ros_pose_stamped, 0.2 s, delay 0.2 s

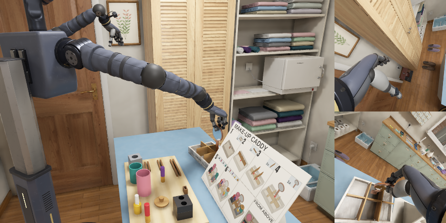R 467 -689 171, 2 -3 -100, 64 -77 3, 3, tips 12 37 125, 25 53 126, 6 57 126, -10 43 56, -22 42 51. L 590 41 577, 0 0 -100, -100 0 0, 96, tips 15 12 123, 21 -106 124, 4 -106 125, -13 -107 122, -28 -104 102. Base. Camera -603 -1008 632, 82 47 -32, 49 -87 -3
right_pose: {position: {x: 0.4666, y: -0.6891, z: 0.1712}, orientation: {x: 0.941, y: 0.338, z: 0.004, w: 0.015}}
right_gripper: {position: 0.0026}
right_thumb: {thumb_x: 0.0123, thumb_y: 0.0373, thumb_z: 0.1248}
right_index: {index_x: 0.0246, index_y: 0.0527, index_z: 0.1257}
right_middle: {middle_x: 0.0063, middle_y: 0.0571, middle_z: 0.1256}
right_ring: {ring_x: -0.0100, ring_y: 0.0429, ring_z: 0.0559}
right_little: {little_x: -0.0216, little_y: 0.0416, little_z: 0.0507}
left_pose: {position: {x: 0.5904, y: 0.0413, z: 0.5768}, orientation: {x: 0.707, y: -0.707, z: 0.000, w: 0.000}}
left_gripper: {position: 0.0960}
left_thumb: {thumb_x: 0.0151, thumb_y: 0.0120, thumb_z: 0.1231}
left_index: {index_x: 0.0211, index_y: -0.1057, index_z: 0.1242}
left_middle: {middle_x: 0.0040, middle_y: -0.1062, middle_z: 0.1253}
left_ring: {ring_x: -0.0125, ring_y: -0.1069, ring_z: 0.1216}
left_little: {little_x: -0.0281, little_y: -0.1044, little_z: 0.1022}
base: {forward: 0.0000, left: 0.0000, turn_left: 0.000}

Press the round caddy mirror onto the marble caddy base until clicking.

right_pose: {position: {x: 0.4672, y: -0.6902, z: 0.1632}, orientation: {x: 0.941, y: 0.337, z: 0.004, w: 0.016}}
right_gripper: {position: 0.0000}
right_thumb: {thumb_x: 0.0170, thumb_y: 0.0735, thumb_z: 0.1067}
right_index: {index_x: 0.0196, index_y: 0.0347, index_z: 0.1167}
right_middle: {middle_x: 0.0049, middle_y: 0.0381, middle_z: 0.1145}
right_ring: {ring_x: -0.0101, ring_y: 0.0431, ring_z: 0.0558}
right_little: {little_x: -0.0216, little_y: 0.0416, little_z: 0.0516}
left_pose: {position: {x: 0.5903, y: 0.0411, z: 0.5767}, orientation: {x: 0.707, y: -0.707, z: 0.000, w: 0.000}}
